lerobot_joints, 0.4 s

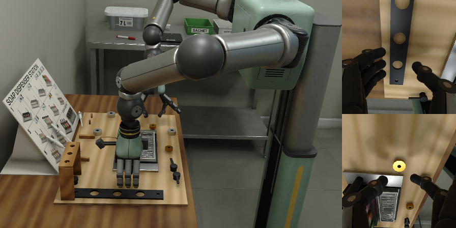R joints 99 44 -124 122 -55 -5 -26, 406 -176 76, -2 14 -99, -99 -17 0, 39, tips 0 -29 144, 23 100 131, 0 28 146, -23 103 129. L joints 100 46 -124 107 -62 -1 -122, 486 269 76, 0 0 -100, -3 -100 0, 46, tips 0 33 145, 23 -31 146, 0 -31 147, -23 -31 147. Torso joints 836. Base. Camera 455 1258 764, -8 -90 -43, -100 6 6
{"right_j1.pos": 99.2, "right_j2.pos": 43.9, "right_j3.pos": -124.2, "right_j4.pos": 122.3, "right_j5.pos": -55.2, "right_j6.pos": -5.3, "right_j7.pos": -26.5, "right_grip.pos": 31, "right_thumb_x.pos": 0.0, "right_thumb_y.pos": -29.1, "right_thumb_z.pos": 144.5, "right_index_x.pos": 23.0, "right_index_y.pos": 100.3, "right_index_z.pos": 131.3, "right_middle_x.pos": 0.0, "right_middle_y.pos": 27.6, "right_middle_z.pos": 146.1, "right_ring_x.pos": -23.0, "right_ring_y.pos": 102.5, "right_ring_z.pos": 129.0, "left_j1.pos": 100.2, "left_j2.pos": 45.9, "left_j3.pos": -124.3, "left_j4.pos": 107.3, "left_j5.pos": -62.2, "left_j6.pos": -1.2, "left_j7.pos": -122.5, "left_grip.pos": 37, "left_thumb_x.pos": 0.0, "left_thumb_y.pos": 32.7, "left_thumb_z.pos": 145.1, "left_index_x.pos": 23.0, "left_index_y.pos": -31.3, "left_index_z.pos": 146.4, "left_middle_x.pos": 0.0, "left_middle_y.pos": -31.1, "left_middle_z.pos": 146.8, "left_ring_x.pos": -23.0, "left_ring_y.pos": -30.9, "left_ring_z.pos": 146.8, "t1.pos": 835.9, "forward.pos": 0.0, "left.pos": 0.0, "turn_left.pos": 0.0}

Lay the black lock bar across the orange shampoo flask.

{"right_j1.pos": 99.2, "right_j2.pos": 43.9, "right_j3.pos": -124.2, "right_j4.pos": 122.2, "right_j5.pos": -55.2, "right_j6.pos": -5.2, "right_j7.pos": -26.5, "right_grip.pos": 31, "right_thumb_x.pos": 0.0, "right_thumb_y.pos": -29.3, "right_thumb_z.pos": 144.4, "right_index_x.pos": 23.0, "right_index_y.pos": 102.9, "right_index_z.pos": 128.8, "right_middle_x.pos": 0.0, "right_middle_y.pos": 27.7, "right_middle_z.pos": 146.1, "right_ring_x.pos": -23.0, "right_ring_y.pos": 102.1, "right_ring_z.pos": 129.7, "left_j1.pos": 99.4, "left_j2.pos": 45.7, "left_j3.pos": -124.4, "left_j4.pos": 106.7, "left_j5.pos": -61.5, "left_j6.pos": -1.7, "left_j7.pos": -122.8, "left_grip.pos": 37, "left_thumb_x.pos": 0.0, "left_thumb_y.pos": 33.1, "left_thumb_z.pos": 145.1, "left_index_x.pos": 23.0, "left_index_y.pos": -30.9, "left_index_z.pos": 146.7, "left_middle_x.pos": 0.0, "left_middle_y.pos": -31.4, "left_middle_z.pos": 146.8, "left_ring_x.pos": -23.0, "left_ring_y.pos": -31.3, "left_ring_z.pos": 146.9, "t1.pos": 835.9, "forward.pos": -0.1, "left.pos": 0.0, "turn_left.pos": 0.0}
